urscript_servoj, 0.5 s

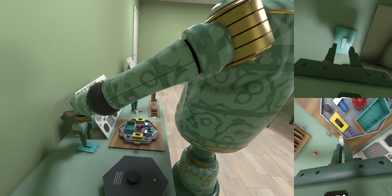R joints 63 29 -89 91 90 -92 104, 433 -128 108, 1 1 -100, 20 98 1, 9. L joints 60 17 -80 49 90 -82 72, 533 179 50, 0 0 -100, 25 -97 0, 36. Torso joints 453. Base. Camera 81 569 512, 33 -86 -38, -92 -38 6
servoj([1.1027, 0.5119, -1.5549, 1.5888, 1.5748, -1.5979, 1.8077]) # right
rq_move(235) # right
servoj([1.0445, 0.2976, -1.4023, 0.8565, 1.5682, -1.4346, 1.2546]) # left
rq_move(172) # left
set_torso([0.453])
set_base([0.000, 0.000, 0.0000])

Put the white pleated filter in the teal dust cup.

servoj([1.0888, 0.3141, -1.5920, 1.5282, 1.5499, -1.6292, 1.4291]) # right
rq_move(254) # right
servoj([1.0448, 0.2978, -1.4026, 0.8581, 1.5680, -1.4350, 1.2560]) # left
set_base([0.000, 0.000, -0.0003])
